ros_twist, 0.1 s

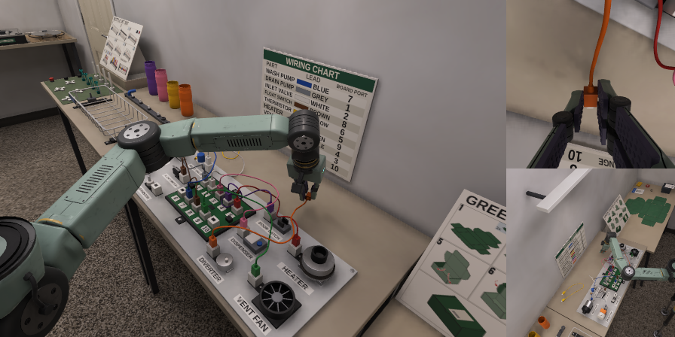R 871 -46 936, 36 8 -93, -38 92 -7, 15. Base. Camera 322 -409 1450, 56 61 -57, 75 -66 3

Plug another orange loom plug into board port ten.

twist: {linear: {x: -0.013, y: 0.019, z: 0.052}, angular: {x: -0.32, y: -0.10, z: 0.63}}
gripper: {position: 0.000}
cmd_vel: {linear: {x: 0.000, y: 0.000}, angular: {z: 0.00}}
